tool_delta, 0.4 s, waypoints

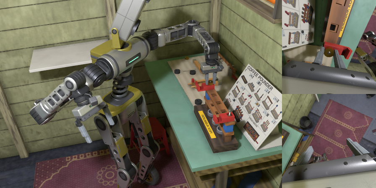R -206 740 854, 33 91 -26, -62 0 -78, 110. L 325 934 1443, 0 100 0, -99 0 -15, 30. Base. Camera 1162, -4 57 82, 100 7 0

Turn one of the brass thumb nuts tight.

R500500500500500500500 L499499499500500601496 B500500500
